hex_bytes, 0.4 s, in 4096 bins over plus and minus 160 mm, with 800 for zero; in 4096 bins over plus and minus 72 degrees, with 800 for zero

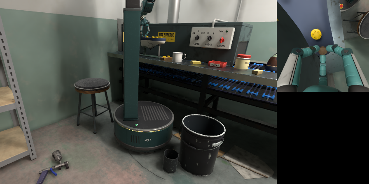R 53 27 1743, -1 100 0, -100 -1 2, 23, tips 0 -20 152, 17 10 152, -17 10 151. Base. Camera 910, 1 35 94, 100 -3 0

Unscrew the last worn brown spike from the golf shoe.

8027F97FC8018042B0F2B8007EC80782281080F7DC81D80F800800800
